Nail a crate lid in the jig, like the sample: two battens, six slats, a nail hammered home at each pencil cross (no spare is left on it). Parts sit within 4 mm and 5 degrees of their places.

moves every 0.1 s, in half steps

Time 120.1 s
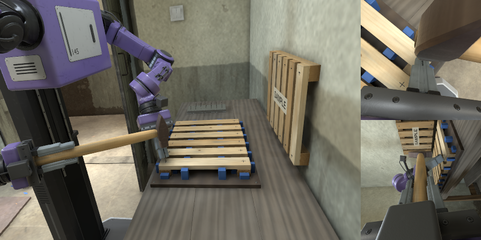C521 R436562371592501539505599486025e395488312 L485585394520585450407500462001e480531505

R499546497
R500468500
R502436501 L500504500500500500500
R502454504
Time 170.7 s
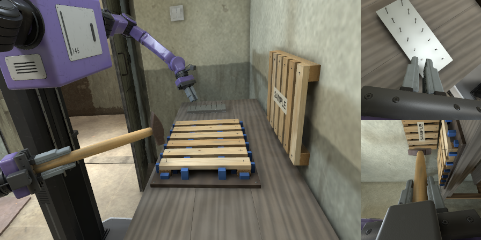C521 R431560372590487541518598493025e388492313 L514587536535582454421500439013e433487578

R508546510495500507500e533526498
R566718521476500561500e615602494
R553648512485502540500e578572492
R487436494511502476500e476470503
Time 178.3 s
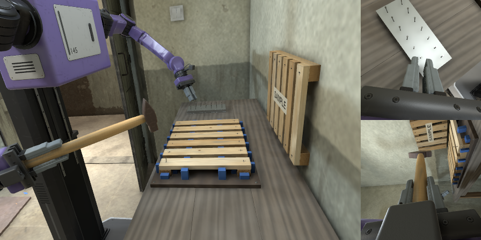C521 R432565371592491539509600503025e391495313 L513587537535581454421500439013e432487578

R485440494509500480500e465466505
R437314486523500445500e398404511
R437322489520500446500e404410510
R488482507503500488500e507502500
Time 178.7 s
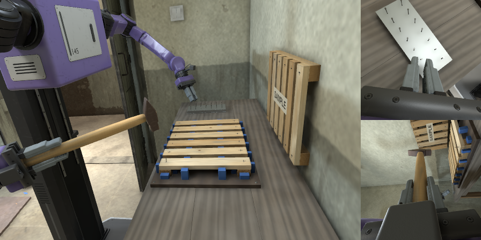C521 R429554370590480539519598507025e384489314 L514587536535581454421500439013e432487578

R555678518480500547500e605592492
R571706517478500557500e615598491
R516528501499500504500
R451338491522500447500
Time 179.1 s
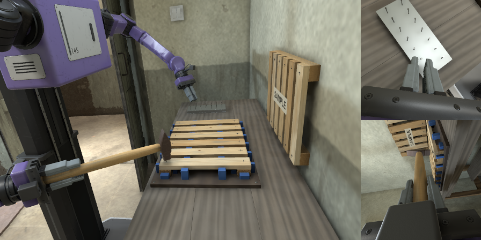C521 R436574372592497539502600501025e397501313 L514587536535582454421500439013e432487578

R429308488520498446500e390392509
R462402498511500466500e450454509
R530604513490500525500e558552496
R577728519475500565500e625606494
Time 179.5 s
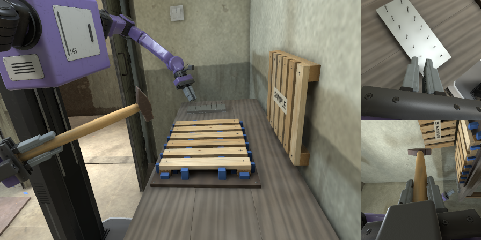C521 R428556371590481539518598506025e385490314 L513586537536581454421500439013e432487578

R543622508489500531500e573560492
R476416496513500470500
R431312487521498444500
R441332491519500447500e408416510 Le500498500
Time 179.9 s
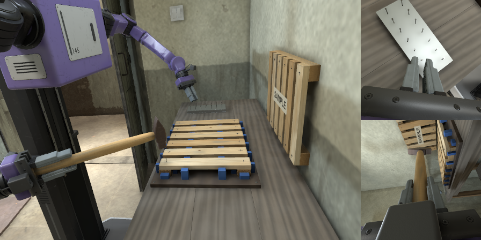C521 R431561370591488539512599505025e389492313 L514587536535582454421500439013e433487578

R497502505502500494500e507508500
R562686516479500551500e595588495
R569706516478500557500e614596493
R513530502499498504500e526516498
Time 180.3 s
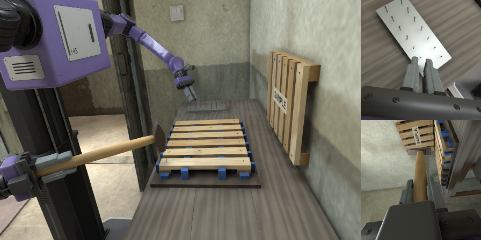C521 R435573372592500539500600500025e395498313 L513587536535581454421500439013e433487578

R451338491522500447500
R429306488520500446500
R457386495513500460500e442446507 Le502500501
R523580509492500519500e540538498
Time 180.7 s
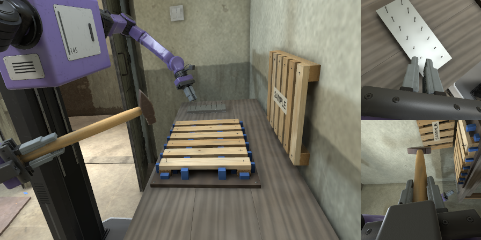C521 R428553371590477538521597508025e386490313 L513587537536581454421500439013e433487578

R576730516475500565500e615604498 Le497504501
R553652512483500542500e588574495
R487450498509498480500
R433310488522498443500
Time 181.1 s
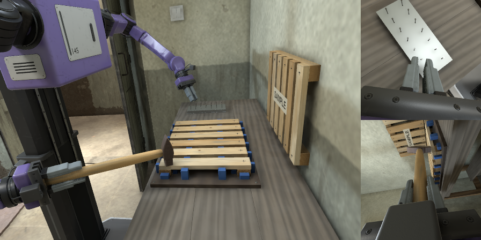C521 R436574372592499540501600501025e396500313 L514587536535582454421500439013e432487578

R435308489522500443500
hold
R487456498507500483500
hold
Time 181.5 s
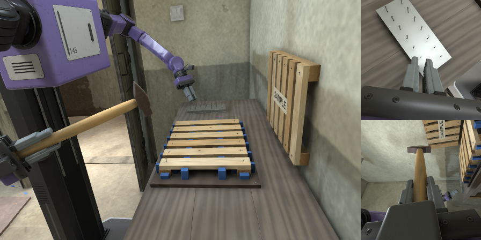C521 R427551371589475538523597509025e384488314 L513587537535581454421500439013e432487578

hold
hold
hold
hold
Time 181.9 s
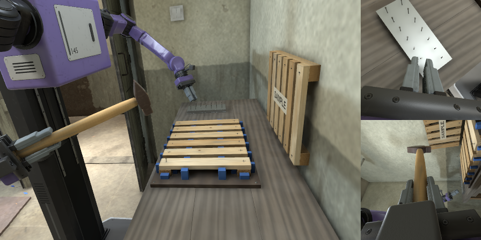C521 R427550370589474538524597509025e384488314 L513587536535581454421500439013e433487578

R497496508485498490500
R493498517472498484500
R492496519472498484500
R500516514480500494500
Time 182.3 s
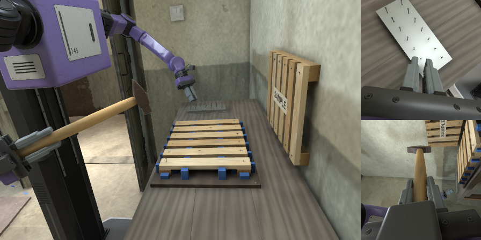C521 R426551372587475542528596499025e383488314 L514587536535581454421500439013e433487578

R538624516480500530500
R576742520471500567500
R556674514480500547500
R497472498503498488500
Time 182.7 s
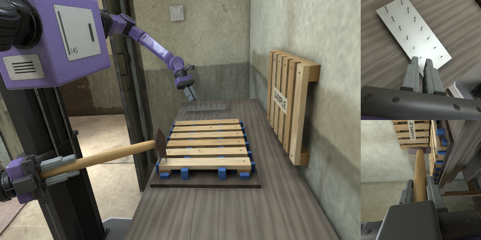C521 R434575375590500543506599487026e398501313 L513587536535581454421500439013e432487578

R442318485520500446500
R435310485520500446500
R470422499510500471500
R531608511490500529500
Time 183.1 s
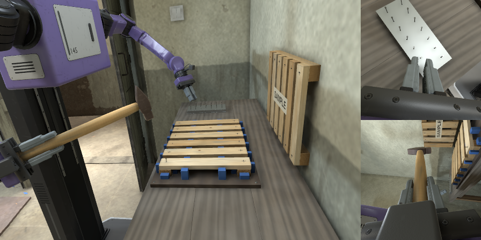C521 R426553373588478542527596494025e384490314 L513586537536581454421500439013e433487578

R577734519474500567500e633606494
R548630508485498536500e574558495
R479422495511498473500e451458505
R430306486523500445500e372390510
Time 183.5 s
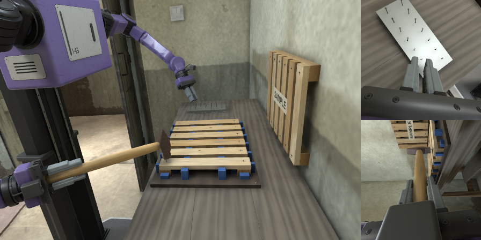C521 R434573374590497544509599488026e397500313 L514587536535582454421500439013e432487578

R436318490521500449500e378398511
R461398497513500467500e437450510
Re482482505
Re500494500
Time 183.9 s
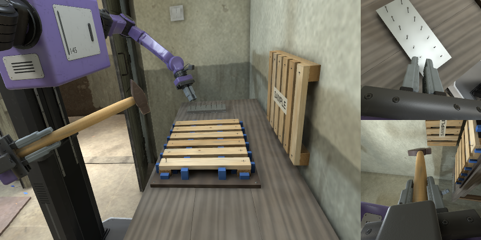C521 R426551373587476543529596495025e381488315 L513587537536581454421500439013e432487578

Re506498499
Re507500497
Re508500498
Re508500498
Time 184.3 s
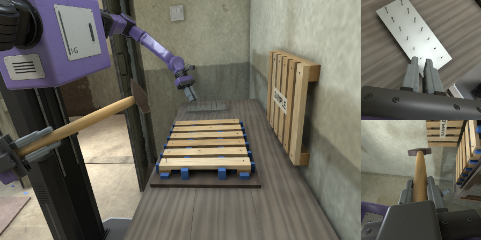C521 R426551373587476542529596495025e381487315 L513587536535581454421500439013e433487578

Re508500498
Re508500498
Re508500498
R499496502e511504495
